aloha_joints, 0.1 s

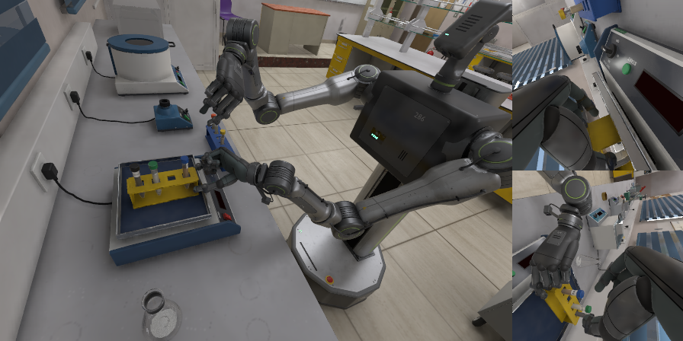R joints 67 20 90 55 -100 -66, 781 -121 303, 68 3 -73, -9 100 -4, 25, tips 18 26 148, 18 86 149, 7 51 88, -12 48 78, -26 47 70. L joints 44 -10 89 27 -59 -103, 830 -55 135, 96 -7 -28, 8 100 0, 43, tips 18 -14 148, 18 -97 149, 7 -52 88, -12 -49 77, -26 -47 70. Torso joints 647. Camera 912 439 623, -36 -66 -66, -92 37 14
[0.775, -0.177, 1.557, 0.463, -1.027, -1.805, 0.38, 0.018, -0.014, 0.148, 0.018, -0.097, 0.149, 0.007, -0.052, 0.088, -0.012, -0.049, 0.077, -0.026, -0.047, 0.070, 1.175, 0.349, 1.578, 0.960, -1.751, -1.160, 0.22, 0.018, 0.026, 0.148, 0.018, 0.086, 0.149, 0.007, 0.051, 0.088, -0.012, 0.048, 0.078, -0.026, 0.047, 0.070, 0.647]

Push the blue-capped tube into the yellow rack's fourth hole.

[0.730, -0.207, 1.706, 0.414, -1.159, -1.759, 0.38, 0.018, -0.014, 0.148, 0.018, -0.098, 0.149, 0.007, -0.052, 0.088, -0.012, -0.048, 0.079, -0.025, -0.046, 0.071, 1.156, 0.454, 1.681, 1.083, -1.794, -1.079, 0.22, 0.018, 0.025, 0.148, 0.018, 0.086, 0.149, 0.007, 0.051, 0.088, -0.012, 0.048, 0.079, -0.025, 0.047, 0.070, 0.647]
